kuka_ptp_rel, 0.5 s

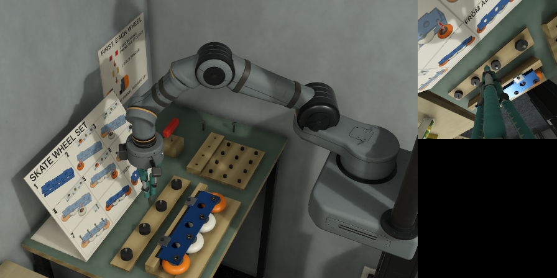R joints 9 -33 58 80 -13 49 10, 621 160 88, 1 0 -100, 4 -100 0, 7. Torso joints 899. Base. Camera -27 1135 1304, 32 -68 -66, -90 -43 1

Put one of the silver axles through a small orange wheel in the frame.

PTP_REL {A1 -0.54, A2 -9.59, A3 -6.63, A4 11.02, A5 1.69, A6 -5.42, A7 -8.65}
GRIP(0.1)
